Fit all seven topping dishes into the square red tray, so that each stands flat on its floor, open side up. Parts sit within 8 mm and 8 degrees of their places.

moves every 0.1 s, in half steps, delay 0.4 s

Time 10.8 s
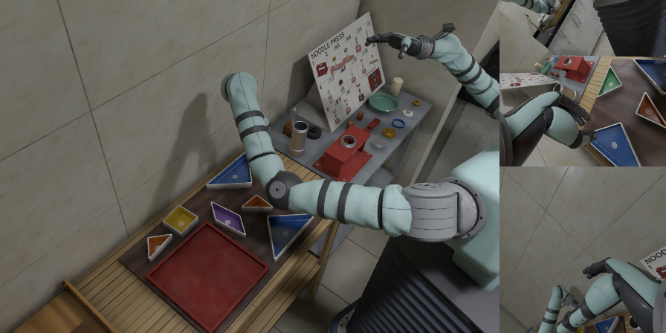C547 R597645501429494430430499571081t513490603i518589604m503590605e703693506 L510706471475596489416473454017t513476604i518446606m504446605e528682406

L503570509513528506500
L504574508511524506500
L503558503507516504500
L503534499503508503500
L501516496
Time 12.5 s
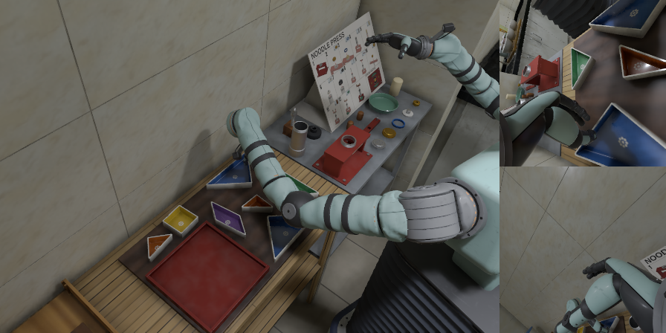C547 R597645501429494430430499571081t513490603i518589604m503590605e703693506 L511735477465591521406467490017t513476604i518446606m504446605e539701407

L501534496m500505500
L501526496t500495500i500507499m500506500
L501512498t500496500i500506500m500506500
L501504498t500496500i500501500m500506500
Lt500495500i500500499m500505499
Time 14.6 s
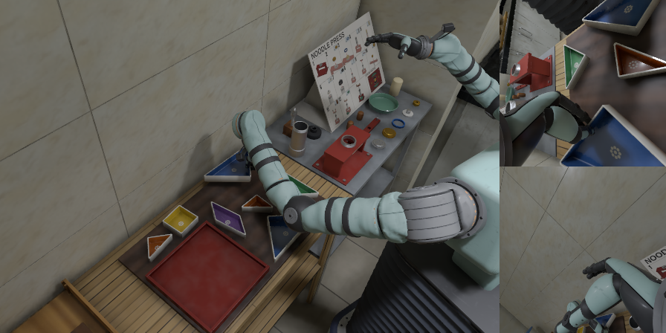C547 R597645501429494430430499571081t513490603i518589604m503590605e703693506 L511735476457588520410458491000t513469604i519456606m503456605e540704406

L468494431500464500500e490512446
L469496429500464500500e494512449
L469496429498464499500
L468496431498464499500
L468496431500464500500
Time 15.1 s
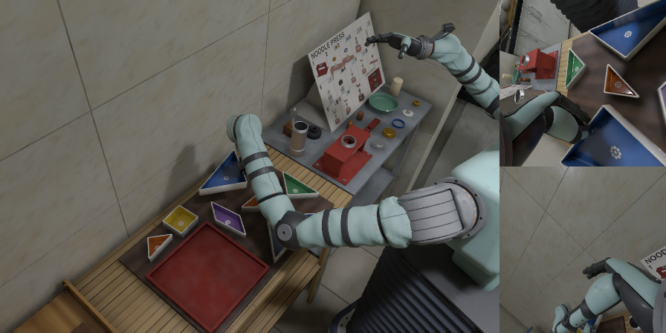C547 R597645501429494430430499571081t513490603i518589604m503590605e703693506 L504729461453588508415458467000t513469604i519457605m503456605e535704394

L470496431499464502500
L470496431497464501500e500504456
L470496431498464499500
L468496431500464500500
L468496432499464502500
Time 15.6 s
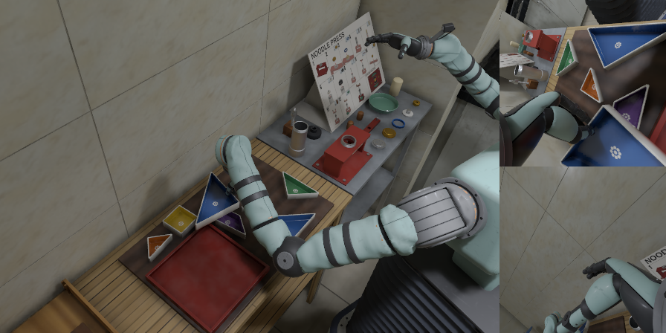C547 R597645501429494430430499571081t513490603i518589604m503590605e703693506 L495729441454588492432459440000t513469604i519457605m503456605e533706377

L468494431497464501500
L470494431498464499500e505498466
L470496431499464502500
L470496431499464502500
L468494431497464501500
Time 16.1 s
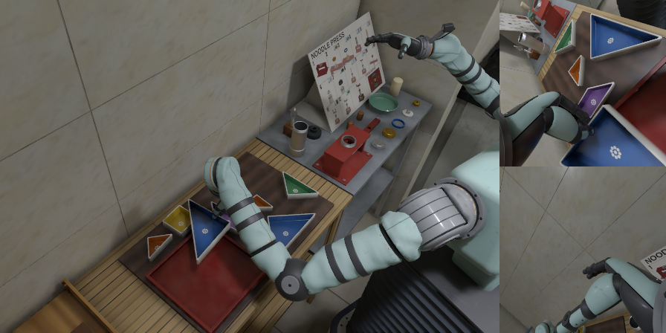C547 R596645501429494430430499571081t513490603i518589604m503590605e703694506 L486729421459588476456458420000t513469604i519457605m503456605e533706363

L468496431497466501500
L471498436500466500500e504498480
L475500443499470502500
L480502453497476501500
L487502468497484501500
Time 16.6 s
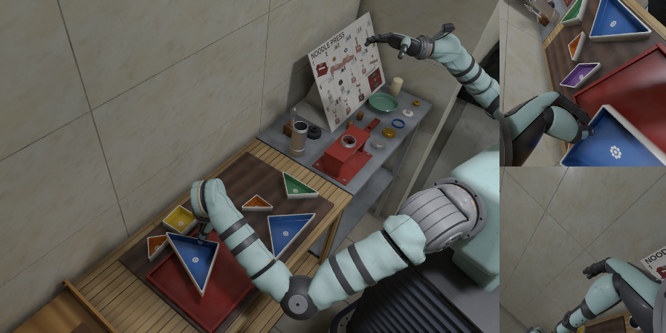C547 R596645501429494430430499571081t513490603i518589604m503590605e703694506 L477729401470588463486458410000t513469604i519457605m503456605e535704352

L496502482497490501500
L501500492m501502499
L503498499
hold
hold
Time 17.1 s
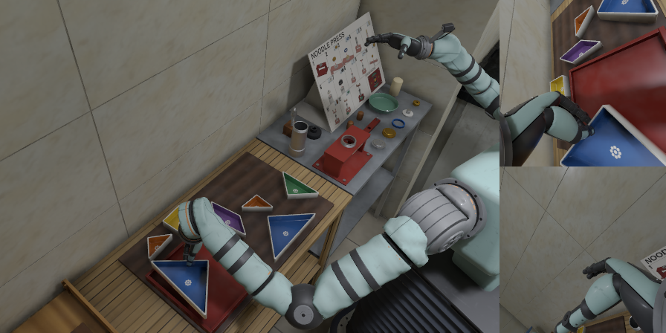C547 R596645501429494430430499571081t513490603i518589604m503590605e702694506 L471731388479588458507458409000t513469604i519457605m503456605e536704347

hold
hold
hold
L504494501
hold
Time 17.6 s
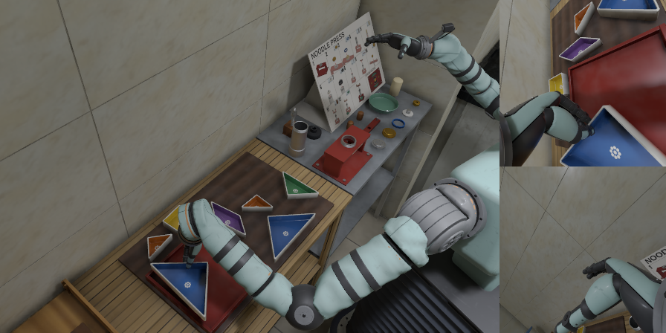C547 R596645501429494430430499571081t513490603i518589604m503590605e702694506 L471731388480588457508458410000t513469604i519457605m504456605e537704347

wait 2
L503502505506494502500
L501508509509488505500
L503514505505490504500
L504518501
L503522499
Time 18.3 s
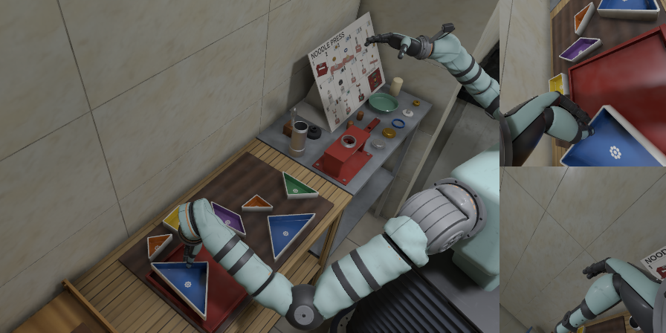C547 R596645501429494430430499571081t513490603i518589604m503590605e702694506 L471731388479588457508458410000t513469604i519457605m504456605e537704347

L503522499
L501518496
L501514496t501485494i498510496m500501500
L501510498
L501504498
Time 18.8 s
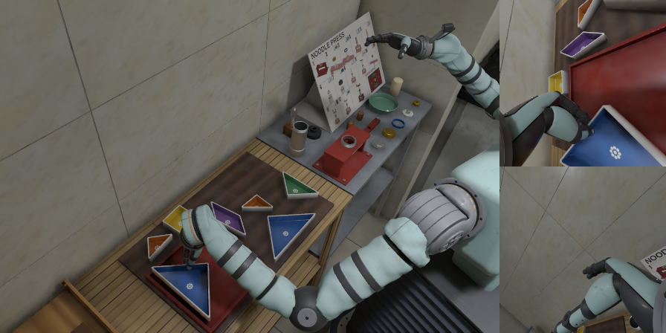C547 R596645501429494430430499571081t513490603i518589604m503590605e702694506 L471737389480589460515462409000t513469604i519457605m504456605e539707348

L503498499e503506509
L503496499e504506508
hold
hold
L503494499501502498500
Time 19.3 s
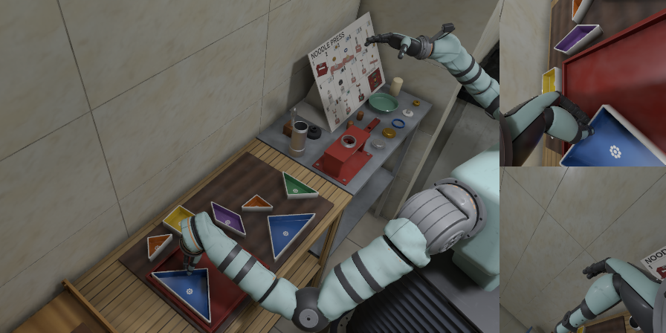C547 R596645501429494430430499571081t513490603i518589604m503590605e702694506 L471742389480589460515462409000t513468604i517456606m504456605e540709348

L503494499503504497500
L504494499501502496500
L504494499501502496500
L503494499
hold
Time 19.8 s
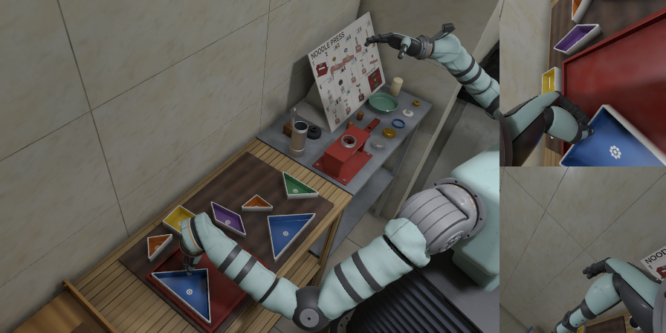C547 R596645501429494430430499571081t513490603i518589604m503590605e702694506 L471742389481590460514462408000t513468604i517456606m504456605e541710349

hold
Lt500493497i500505498
L503494499t500499500i500501500m500501500
L503492499t500501500i500499500m500499500
L503490499t500501500i500498500m500498500
Lt500502500i500498500m500497500
Lt500502500i500497500m500497500
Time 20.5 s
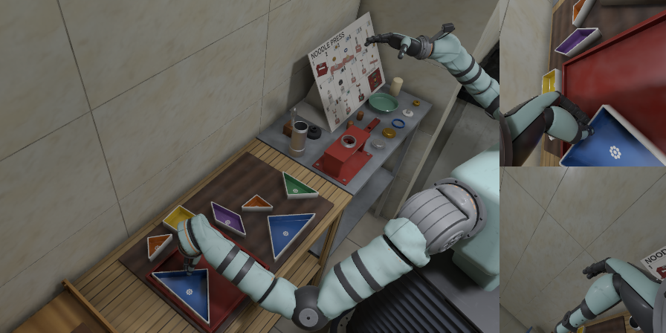C547 R596645501429494430430499571081t513490603i518589604m503590605e702694506 L471742389482591462511464408000t513469604i517456606m504456605e540709349

Lt500505500i500493499m500494500
Lt500503500i500494499
Lt500501500m500496500
L502492501t500501500i500497500m500497500
L502480501
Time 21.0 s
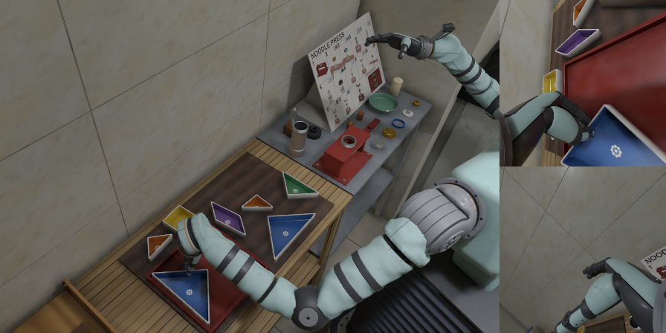C547 R596645501429494430430499571081t513490603i518589604m503590605e702694506 L471741388482591462511463408006t513471605i517453606m504453605e540709349

L499470504501500503500
L489462515506500506500t500501500
L473462531513502513500
L454474550517502518500
L444486561522502522500
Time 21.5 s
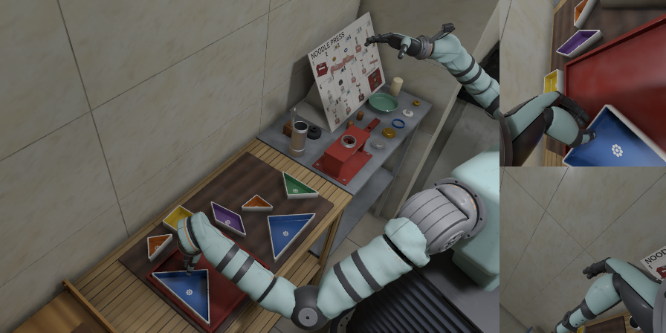C547 R596645501429494430430499571081t513490603i518589604m503590605e702694506 L471739389482591462511463408015t513474604i518446605m504447605e539708349

L441494565523502525500
L441500563523502525500
L447506558522502524500
L460510546516502520500
L476514528510502514500
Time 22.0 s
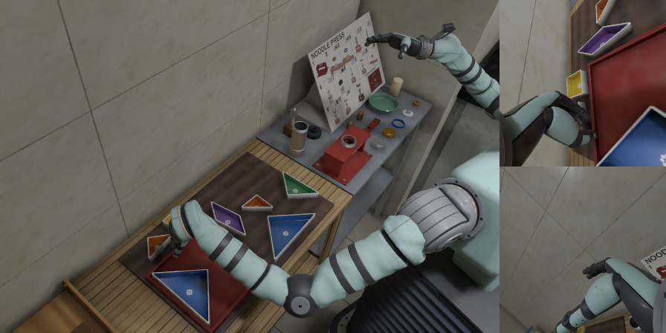C547 R597645501429494430430499571081t513490603i518589604m503590605e702694506 L462733398472592472514475404017t513475604i518446605m504446605e535706356

L491510514
L499502504
hold
hold
L504508499
